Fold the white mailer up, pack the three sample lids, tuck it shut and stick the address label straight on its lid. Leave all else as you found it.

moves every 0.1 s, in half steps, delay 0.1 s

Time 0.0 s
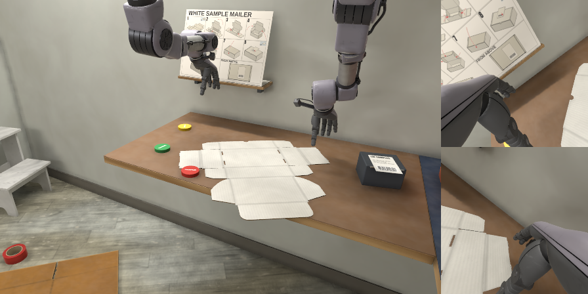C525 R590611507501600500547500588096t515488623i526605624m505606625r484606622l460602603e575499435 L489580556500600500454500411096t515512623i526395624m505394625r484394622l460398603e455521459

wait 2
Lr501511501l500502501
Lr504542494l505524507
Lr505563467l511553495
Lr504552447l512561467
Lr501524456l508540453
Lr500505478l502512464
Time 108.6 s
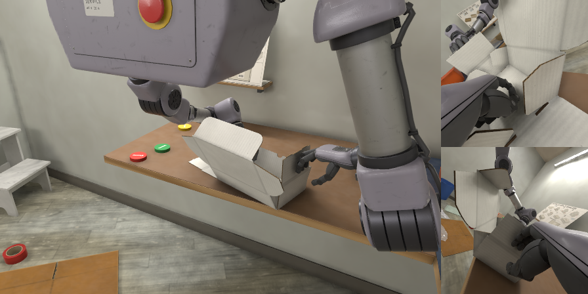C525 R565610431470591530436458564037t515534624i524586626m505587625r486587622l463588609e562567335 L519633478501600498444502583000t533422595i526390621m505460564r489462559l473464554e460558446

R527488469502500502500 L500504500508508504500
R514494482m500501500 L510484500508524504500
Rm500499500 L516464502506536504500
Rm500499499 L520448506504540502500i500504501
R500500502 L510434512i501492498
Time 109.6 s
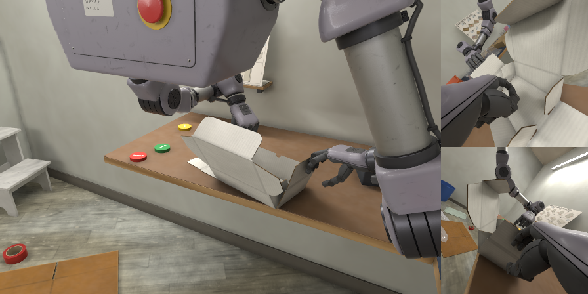C525 R570607426469590531437456563037t515534624i524587626m505587625r486587622l463588609e567564329 L517607485501600501449500586000t533422595i526391621m505460564r489462559l473464554e460558446

L418466566492462492500
L408478570490464492500
L406484572490466490500
L404484574490464490500
L423488558492472492500
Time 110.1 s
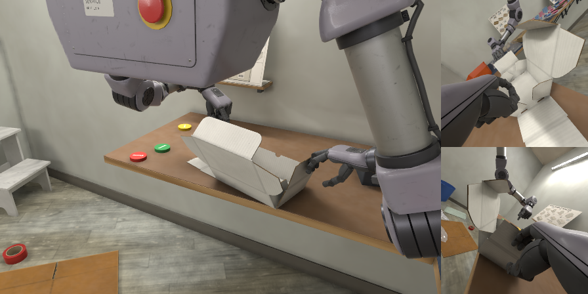C525 R570607426469590531437456563037t515534624i524587626m505587625r486587622l463588609e567564329 L496599501508599494425510565000t533422595i526390621m505460564r489462559l473464554e441557454

L459494529
L492500506
hold
hold
hold
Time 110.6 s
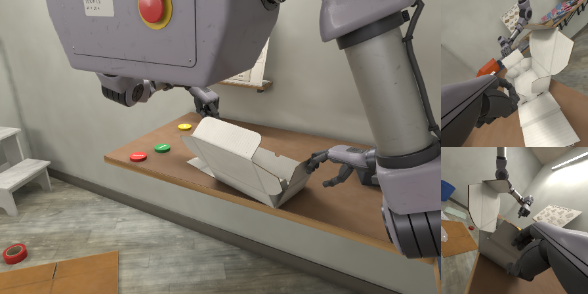C525 R570608425469590531436456564037t515534624i524587626m505587625r486587622l463588609e567564329 L489598507511599492419514557000t533422595i526390621m505460564r489462559l473464554e432554458

hold
L502500502
hold
hold
hold
hold
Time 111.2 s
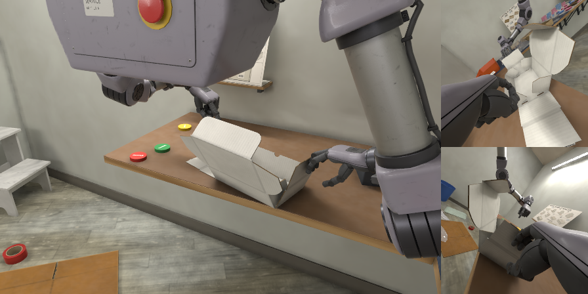C525 R570608426469590531436456564037t515534624i524587626m505587625r486587622l463588609e567564329 L489598507511599492419514557000t533422595i526390621m505460564r489462559l473464554e433554458

Lt500508510i500496498m500500505r500500501
Lt497536528i501489493m500491528r500500516l500502506
Lt489583529i502483488m500461548r499480545l500496531
Lt484601507i502483486m500418539r495435552l493460550
Lt485580488i501488489m500417515r492408527l483415526
Lt491545479m500448497r493426502l482415497
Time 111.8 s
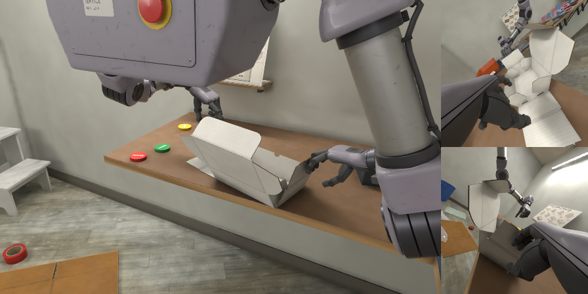C525 R570608426469590531436456564037t515534624i524587626m505587625r486587622l463588609e567564329 L489598507511599492419514558078t525493628i528374610m505426612r488446603l473461586e433554458

Lm500480493
Lm500491495r499487492
L500500500498498500500l499496495
L502504496488488498500
L504508492478478499500r500498499
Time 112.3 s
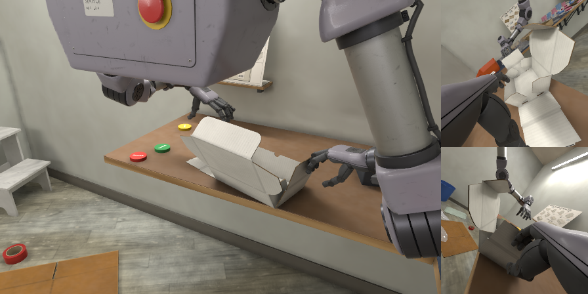C525 R570608426469590531437456564037t515534624i524587626m505587625r486587622l463588609e567564329 L489598507511599492419514557096t516537607i529368604m505368606r481369603l455376583e433554458

L506512488472474497500
L506510490470472497500
L506510490470472497500
L506510490470472497500
L506512488470474497500
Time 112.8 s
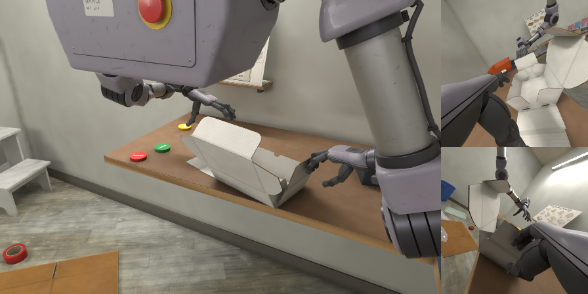C525 R570608426469590531436456564037t515534624i524587626m505587625r486587622l463588609e567564329 L491600504517594472409527533096t516538607i529368604m505366605r481367602l455375582e432555458

L506512488470474497500
L506512488472472499500
L506512488472472499500
L506512486472474497500
L504512488470474497500
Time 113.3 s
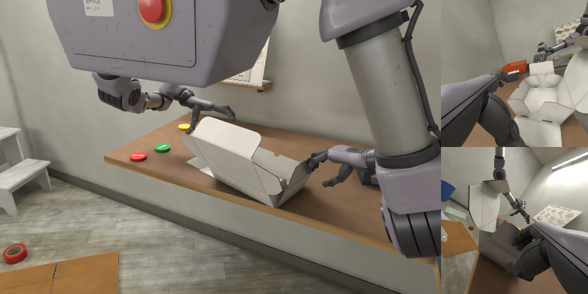C525 R570608426469590531436456564037t515534624i524587626m505587625r486587622l463588609e567564329 L493603500528584454406533502096t516538607i529368604m505366605r481367602l455375582e431557454

L504512488470472497500
L506514488470472497500
L506514486472472497500
L506512484470472497500
L504512484470472497500
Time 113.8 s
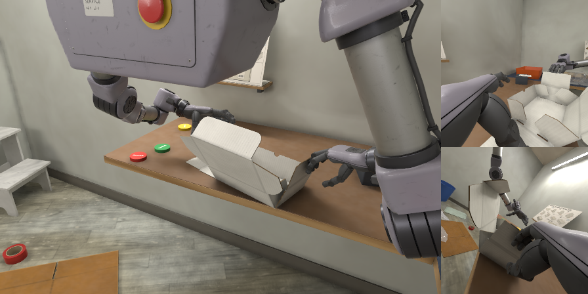C525 R570608426469590531437456564037t515534624i524587626m505587625r486587622l463588609e567564329 L494605497543569442410532471096t516538607i529368604m505366605r481367602l455375582e429561449

L506512486470474497500
L506512486472474497500
L506512486472472497500
L504514484470472497500
L504514484470472497500
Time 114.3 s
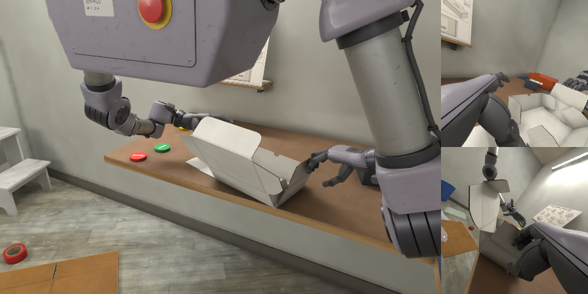C525 R570608426469590531436456564037t515534624i524587626m505587625r486587622l463588609e567564329 L496607493557554438419524446096t516538607i529368604m505366605r481367602l455375582e426565440

L506512484470472497500
L506512484470472497500
L506512482470472497500
L510514480472474497500
L521514471474476497500
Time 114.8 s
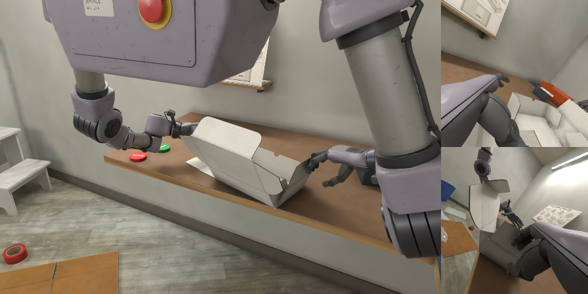C525 R570608426469590531436456564037t515534624i524587626m505587625r486587622l463588609e567564329 L498610489575534443438506422096t516538607i529368604m505366605r481367602l455375582e423570428

L535516461476478499500
L549520457484488498500
L555524463494498500500
L544526483500504500500
L526528501500504500500
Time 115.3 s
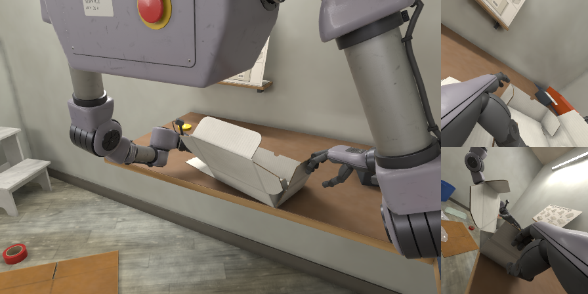C525 R569608425469590531436456564037t515534624i524587626m505587625r486587622l463588609e567564329 L506614481583524449450493414096t516538607i529368604m505366605r481367602l455375582e428573417

L516518516
L518510518t496500500
Rm500500501 L522506517
L522506517t493499500
L520506517t492499499
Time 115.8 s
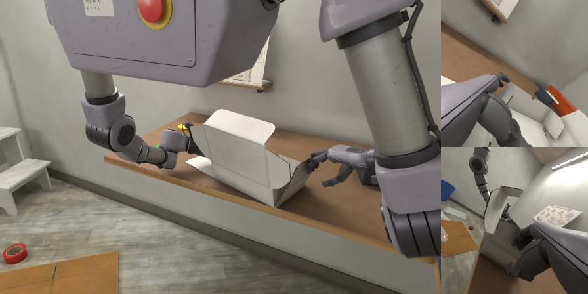C525 R570608426469590531436456563037t515534624i524587626m505587625r486587622l463588609e567564329 L514617483582524448448492415096t520538607i529368604m505366605r481367602l455375582e434572422

L520508515502504500500
Rm500500499 L522512505502512500500t494500499
L522514497502520498500
L514510494502516498500t495502498
Rm500502500
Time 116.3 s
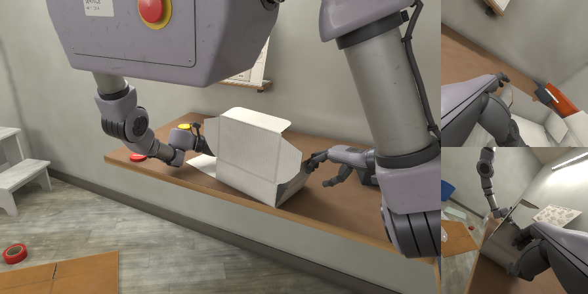C525 R570608426469590531436456563037t515534624i524587626m505586625r486587622l463588609e567564329 L520619486578524442442492419096t516538607i529368604m505366605r481367602l455375582e441569431

hold
Rm500503500 Lt493500499
Lt493499500m500504507
Rm500502501
Rm500500501
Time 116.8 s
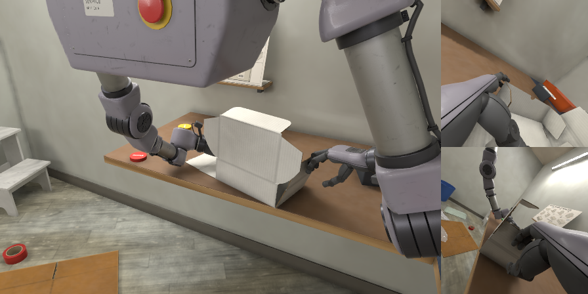C525 R570608426469590531437456564038t515534624i524587626m505588625r486587622l463588609e567564329 L520619485576524439439492421096t516538606i529368604m505368608r481367602l455375582e442568433

Rm500499501 Lm500508506
Rm500497500 Lm500509506
Lm500509506
Rm500499499 Lm500510506
Lm500510505
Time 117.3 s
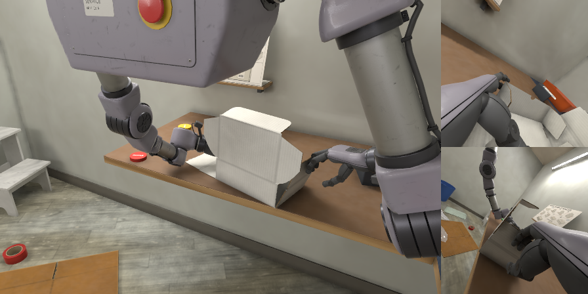C525 R570608426469590531436456563037t515534624i524587626m505586626r486587622l463588609e567564329 L520619485576524440439492421096t516538606i529368604m505378617r481367602l455375582e442568433

Lm500511505
Rm500502500 Lm500512504
Rm500501500 Lm500512504
Rm500501500 Lm500513503
Rm500501500 Lm500512503
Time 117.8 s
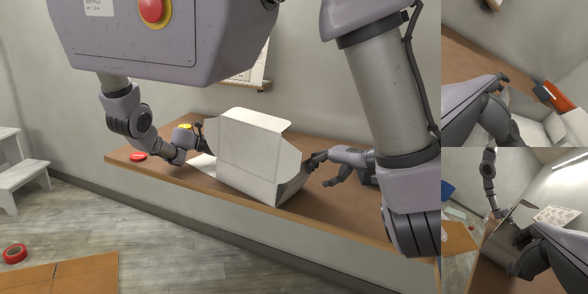C525 R570608426469590531436456563037t515534624i524587626m505587625r486587622l463588609e567564329 L520619485576524440440492421096t516538606i529368604m505393624r481367602l455375582e442568433

Lm500512502
hold
hold
R490492518500498500500
R479484539500494500500
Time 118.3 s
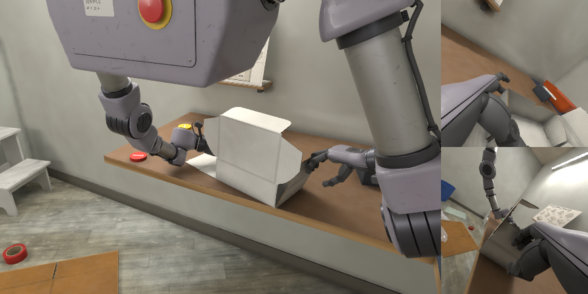C525 R570608426469590531436456563038t515534624i524587626m505587625r486587622l463588609e567564329 L520619486576525440440492421096t516538606i529368604m505401626r481367602l455375582e442568433

R467480551500494500500 Lm500496499
R463484549500496500500m500501501 Lm500493498
R459490543502498502500 Lm500490498
R457496541504500506500 Lm500492498
R463514533508500510500 Lm500498500
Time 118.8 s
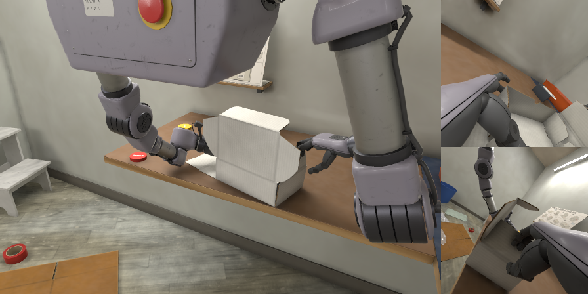C525 R561604438467589531434455561037t515534624i524587626m505586626r486587622l463588609e563568340 L520619485576525440439492421096t515538606i529368604m505393624r481367602l455375582e442568433

R469534525512500514500m500502499 Lm500504501
R482548516514500516500m500502498 Lm500511503
R490554510514500514500m500501498 Lm500514502
R496548506504500504500m500499499 Lm500514502
R496536506492500492500i500500499m500499500 Lm500513501
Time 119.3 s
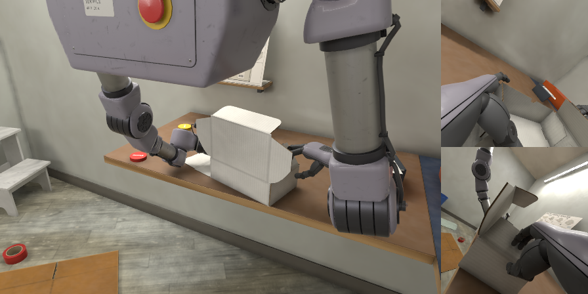C525 R555613443457581540441441555039t515534624i524588626m505588624r486587622l463588609e555571347 L520620485576524440439493421096t510537606i529368604m505400626r481367602l455375581e442568433

R496522506482500480500i500497499m500499501 Lm500506501
R494516506475502473500i499492499 Lm500498500
R494526504475502471500i499492500m500496502 Lm500488498
R494542504475500471500i499493501m500493503 Lm500485498
R496548504473500473500i499493502m500493503 Lm500491498
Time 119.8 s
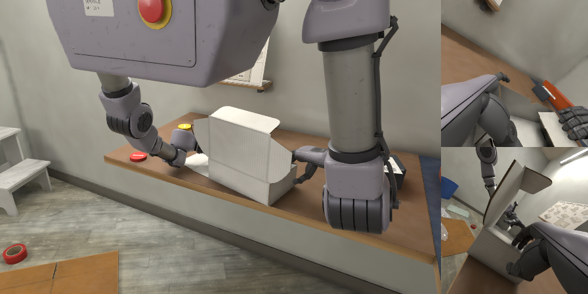C525 R555617444470591528433459562038t515534624i524586624m505589625r486587622l463588609e554572349 L520620485576524440439493421096t510537606i529368604m505403626r481367602l455375581e443568433

R494554500469500469500i499493502m500491502r500500499 Lm500499500
R496544502469502469500i499495502m500492500 Lm500504500
R496530504473500469500i500501501m500498497 Lm500504501
R498518502482500480500i501506500m500507497
R500506500t501503499i501508498m500507497r500500501
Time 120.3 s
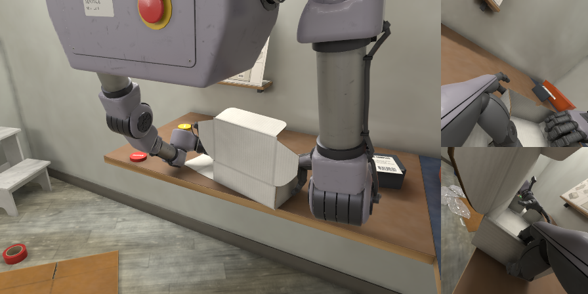C525 R554629445496600504427494568033t515534624i524582627m505581626r486587621l463588609e550572355 L520620485576524440439493421096t510537606i529368604m505397625r481367602l455375581e442568433

Rt502506498i501507498m500508497
Rt503508497i501507497m500507498
Rt503515496i500497499m500496501r501493500l501497500
Rt502520494i499488501m500493503r501486500l503487502
Rt500517495i499493502m500493503l503487502
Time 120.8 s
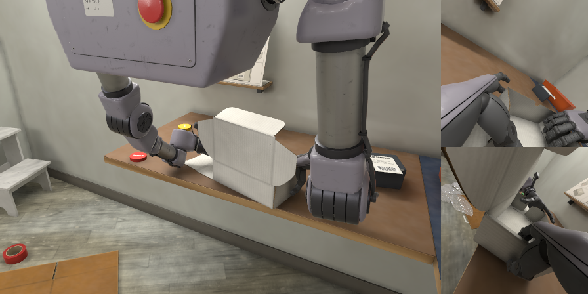C525 R554629445497600502427496568033t517541622i524590624m505589624r486587622l464585609e549572356 L520620485576524440439493421096t510537606i529368604m505398625r481367602l455375581e442568433

Rt498511496i499493502m500492502r501489499l503487501
Rt498511496i499493502m500493503l503487500
Rm500493503r501493499l503487500
Rt498513494i499493501m500492502r500495500l503487499
Ri499490500m500490500r500497500l503487499 Lm500502499
